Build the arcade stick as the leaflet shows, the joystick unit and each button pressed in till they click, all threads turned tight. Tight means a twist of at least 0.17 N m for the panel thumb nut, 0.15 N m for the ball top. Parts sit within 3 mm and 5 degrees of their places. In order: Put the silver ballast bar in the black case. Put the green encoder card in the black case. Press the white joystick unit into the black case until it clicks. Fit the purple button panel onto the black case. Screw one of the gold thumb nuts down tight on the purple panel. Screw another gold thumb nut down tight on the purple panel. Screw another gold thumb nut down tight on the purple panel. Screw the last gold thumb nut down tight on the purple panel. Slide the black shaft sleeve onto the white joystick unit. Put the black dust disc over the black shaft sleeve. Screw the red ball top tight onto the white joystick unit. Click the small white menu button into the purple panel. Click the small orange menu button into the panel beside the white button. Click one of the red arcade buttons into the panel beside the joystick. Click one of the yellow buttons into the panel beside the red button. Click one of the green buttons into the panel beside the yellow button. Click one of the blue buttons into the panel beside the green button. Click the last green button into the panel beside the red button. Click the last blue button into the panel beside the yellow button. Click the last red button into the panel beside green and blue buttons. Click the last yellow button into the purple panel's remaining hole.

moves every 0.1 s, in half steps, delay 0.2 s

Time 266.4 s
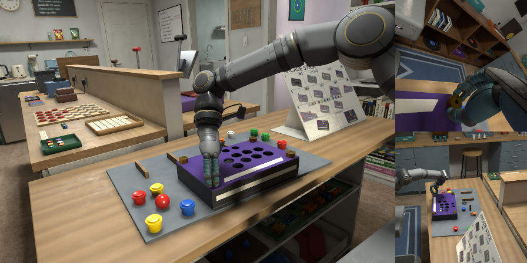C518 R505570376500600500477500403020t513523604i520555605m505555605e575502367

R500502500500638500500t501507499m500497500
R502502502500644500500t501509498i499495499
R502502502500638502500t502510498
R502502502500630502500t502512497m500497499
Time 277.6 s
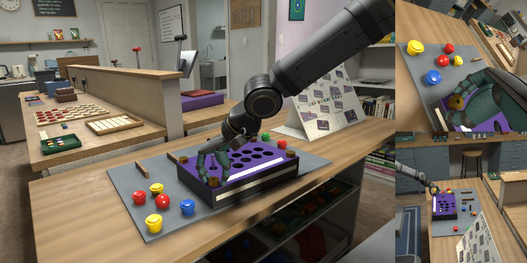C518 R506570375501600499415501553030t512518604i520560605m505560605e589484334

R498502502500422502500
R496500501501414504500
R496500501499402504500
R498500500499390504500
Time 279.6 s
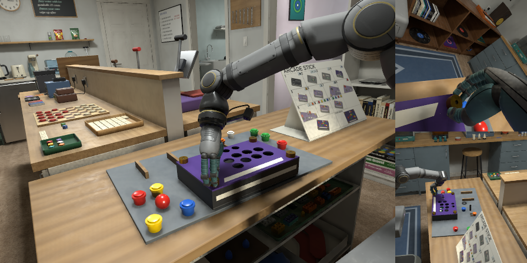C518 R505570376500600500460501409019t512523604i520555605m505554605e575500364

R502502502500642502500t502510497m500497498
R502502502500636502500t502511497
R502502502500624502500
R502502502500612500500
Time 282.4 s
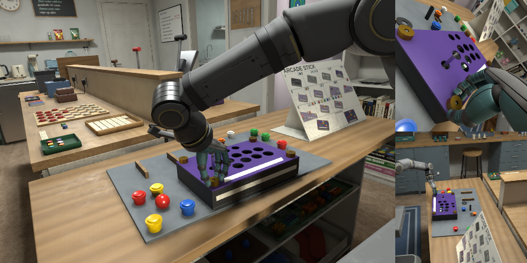C518 R505570376500600500573500569025t511520604i520557606m506557606e560498338

R502502500500492500500t501500500
R502502500500480500500
R502502500500460500500
R500502502500440500500
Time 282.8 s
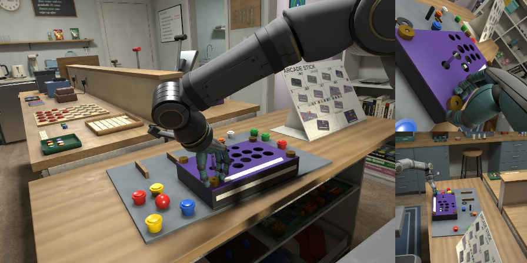C518 R505570376500600500570500571030t512518604i520561606m506561606e560497338

R500500502500414500500
R500500502500388500500
R502500500500370500500
R502502500500362500500
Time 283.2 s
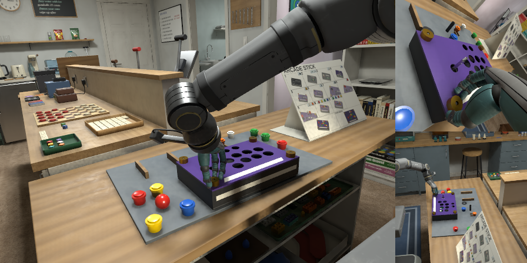C518 R505570376500600500537500593030t512518604i520561606m506561606e568492336

R502502498500364500500
R502502500500372500500
R504502499500384502500
R502502502498396502500
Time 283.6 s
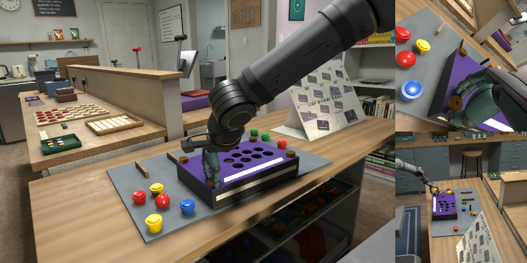C518 R505570376501600500465500594030t512518604i520561606m506561606e582485334

R502500502498408502500
R499500504500420502500
R499500506502426502500
R499500506502430502500
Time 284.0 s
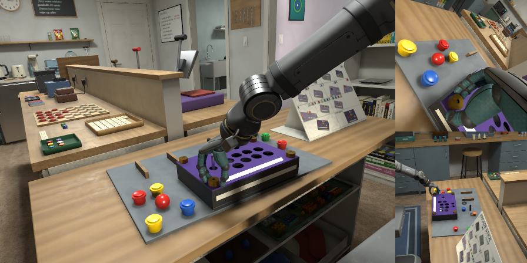C518 R506571375501600499422501562030t512518604i520561606m506561606e588484333

R499500504500428502500
R498500502500424502500
R496500501498416502500
R498500500499404504500
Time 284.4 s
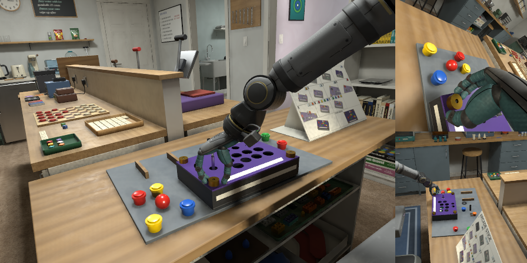C518 R506570376502600500404501529030t512518604i520561606m506561606e588484336

R498500502499392504500
R498500502499378504500
R500502502500368502500
R500502502500362502500
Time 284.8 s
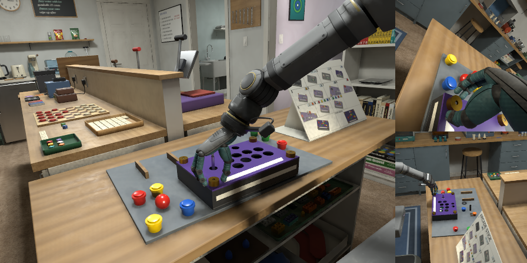C518 R505570376500600500403500474030t512518604i520561606m506561606e585487345

R502504502500358500500
R503504504500366500500t501504501i500494500m500494500
R505504503500384498500
R505504503500412498500t501505500i500494499m500494499
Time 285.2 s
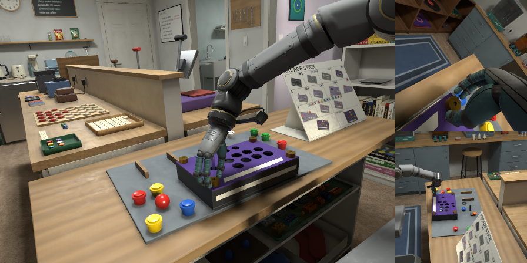C518 R505570375500600501440500420030t512518604i520561606m506561606e579493356

R502502502500448498500t500503499m500498499
R502502502500474500500t500506498i499496499m500497499
R502502502t500510498i499495499m500496499
R502502502500510500500t501510497i499494498m499495498
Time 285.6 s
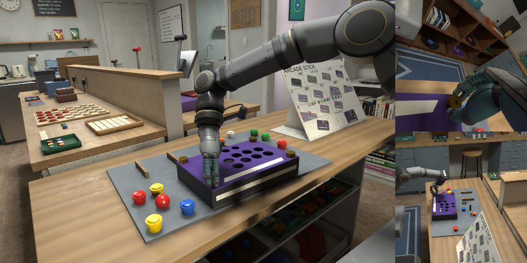C518 R505570376500600500483500401020t513522604i520555605m506555605e571502364

R502502500500540500500i499493498
R500502500500574500500t501510497m500495498
R500502500500606500500t501510498
R500500500500628500500i499494499
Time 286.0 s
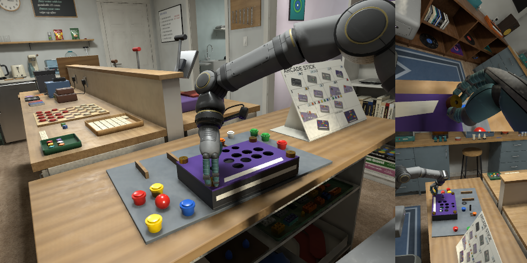C518 R505570376500600500468500405018t513523604i520554605m505554605e573500362

R502502502498642500500
R502502502498642502500
R502502502500636502500
R502502502500626500500
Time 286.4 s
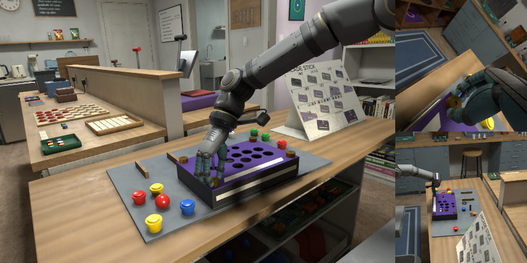C518 R505570376500600500414500449019t512522604i520553605m506554605e583490351

R502502502500614500500
R502502502500600500500
R502502502500586502500
R502502500502576502500
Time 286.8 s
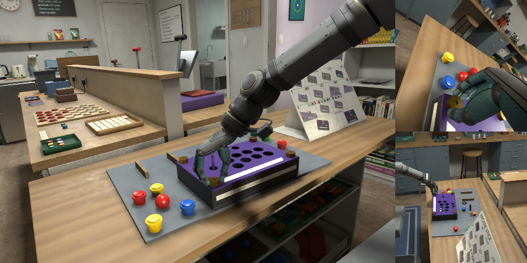C518 R505570376501600500401501512018t512523604i520554605m506554605e588485339

R500502500502570502500
R500502500502568500500
R500502500500568500500
R500502502500574500500
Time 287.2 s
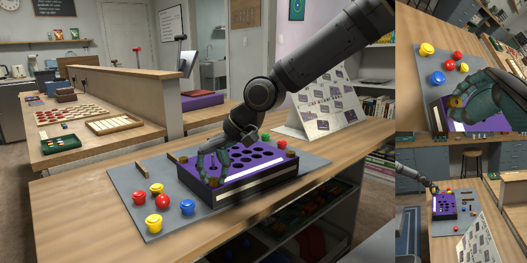C518 R506570376500600499414501550018t512524604i521555606m506555605e589484334

R500502502502584500500t503509497m499494498
R498502502504598499500
R499502504504612499500
R499500504504628499500
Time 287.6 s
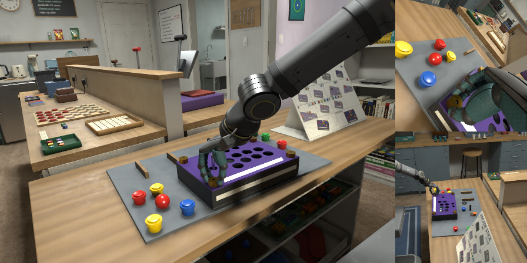C518 R506570375500600498443502582018t512525604i521555606m505555605e586484333

R499500504504638499500
R500502502504644497500
R500502502504644497500
R500502500501628496500
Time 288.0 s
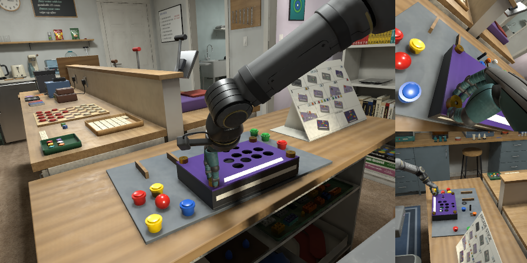C518 R505570376499600499510501599018t512523604i520554605m505554605e574488335

R500500500501608496500t502509498i499495498m500497499
R500500500499574496500t501503500i500498500m500499500
R500500500500542498500t500499500i500501500m500501500
Rt500498500i500501500
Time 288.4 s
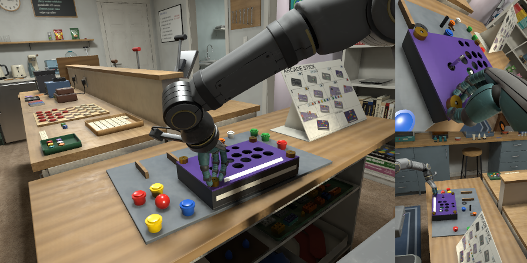C518 R505570376499600500567501575019t512523604i520554605m505554605e561496338

R502502502t500498500i500502500m500501500
Rt500497500i500502500m500502500
Rt500497500i500504500m500503500
Rm500503500
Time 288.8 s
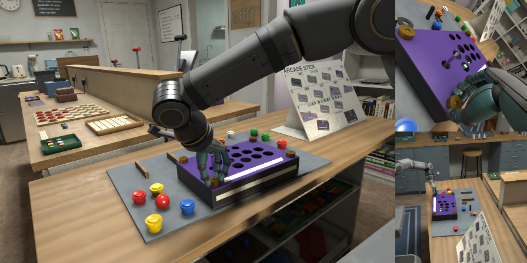C518 R505570376500600500572500569023t512521604i521557606m505556605e560497339

Ri499503500m500503500
R500502502500496500500t501499500
R500502502500484500500
R500502502500466500500
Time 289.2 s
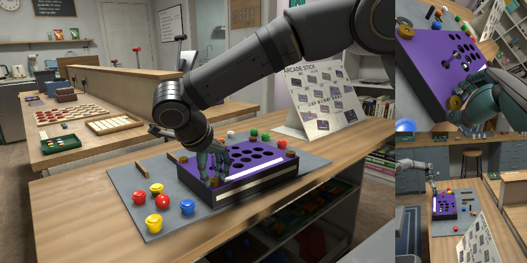C518 R505570376500600500572500569029t512518604i520560606m505560605e560497339

R500502502500444500500
R502502502500418500500
R502502502500394500500
R502500500500374500500
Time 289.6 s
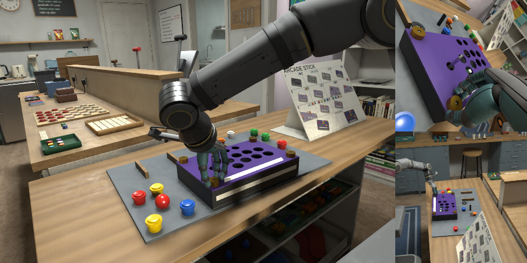C518 R505570376500600500558500582030t513518604i520560606m505560605e562495338

R502500500500362500500
R502500500500362502500
R502502500500370502500
R502502500500382502500
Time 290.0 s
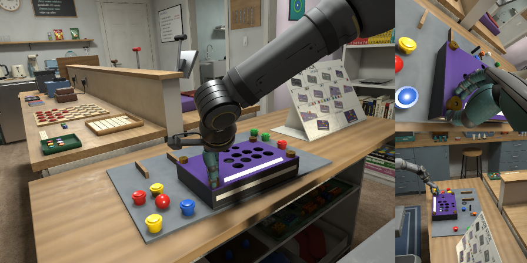C518 R505570376501600499485501599030t513518604i520560606m505560605e578487334

R502502500500394502500
R502502502500406502500
R500500502500418502500
R499500504502426502500
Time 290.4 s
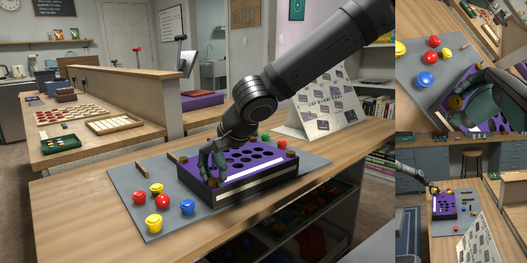C518 R506571375501600499435501576030t513518604i520560606m505560605e586484333

R499500504502428502500
R499502504502426502500
R499502504500422502500
R496500503498416502500
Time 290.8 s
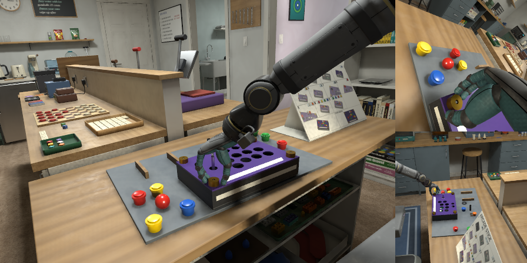C518 R506570376501600500408501540030t513518604i520560606m505560605e589484335

R496500501499406504500
R498500500499392504500
R498500500499380504500
R500500502498368502500
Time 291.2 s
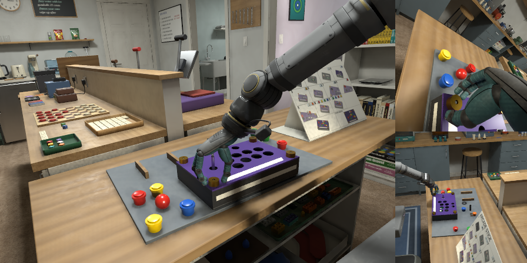C518 R505570376501600500400501492030t513518604i520560606m505560605e587486342

R500502502500362500500
R503504504500358500500
R503504504500364500500t500504500i500494500m501496500
R505504503500382500500t500505500m501495500
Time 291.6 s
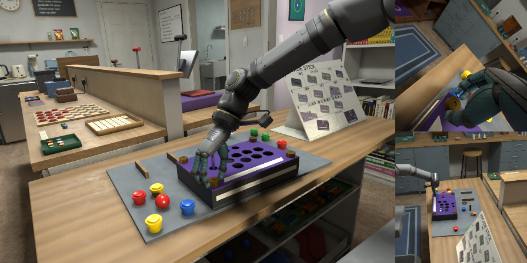C518 R505570375500600500424500435030t513518604i520560606m505560605e582490352

R505504503500408500500i500494499m500495500
R502502502500444498500t500504500m500496500
Rt499500500m500499500
Rt500504499i500495499m500498499
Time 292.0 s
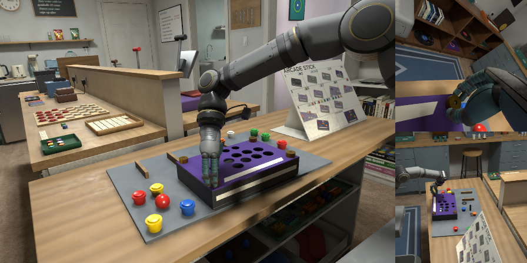C518 R505570376499600500477500403021t513522604i520556606m505556605e573500363

R502502502500508500500t500508498i499493499m500497498
R502502502500536500500t501510497m500496498
R502502502500570500500t500505499i499495499m500498499
R502502500500604500500t501505499
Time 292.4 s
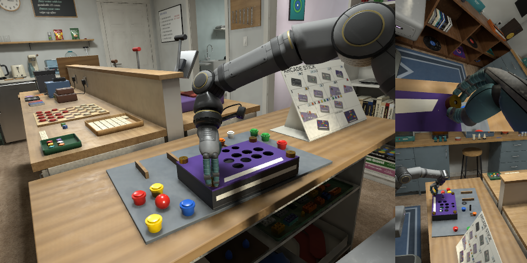C518 R505570376500600500482500402019t513523604i520555606m506554605e571502364

R502502500500626502500t502506498
R502502500500640502500t502508498i499494498m499497499
R502502502500642502500t503510498
R502502502498638500500
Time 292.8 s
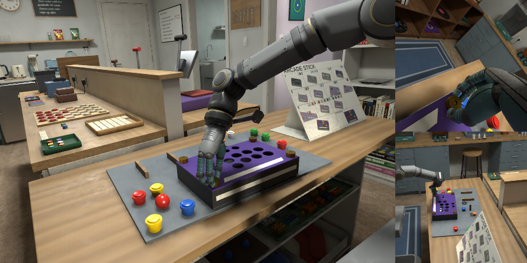C518 R505570376500600501434501425019t512522604i520554605m506554605e578495359

R502502502498628500500
R502502502500616502500
R502502502500602502500
R502502500500588502500
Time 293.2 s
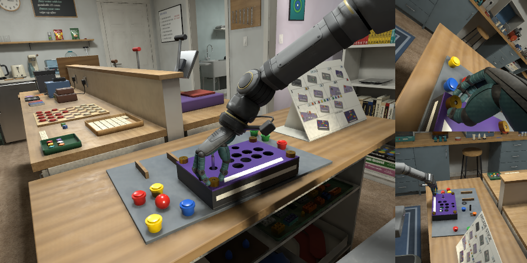C518 R505570376501600500400501497019t512523604i520554605m505554605e587486342

R500502500500578502500
R500502500500572500500
R500502500500568500500
R500502500500568500500
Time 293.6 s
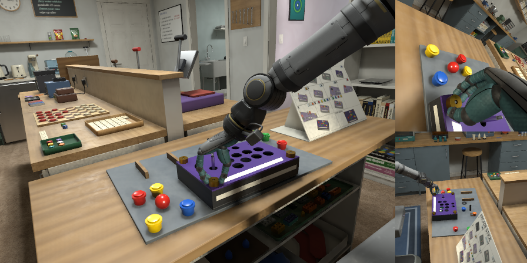C518 R506570376501600499409501542018t513524604i520555605m505554605e589484335

R500502500502574500500
R498502500504582499500
R498502502504598499500
R498502502504612501500
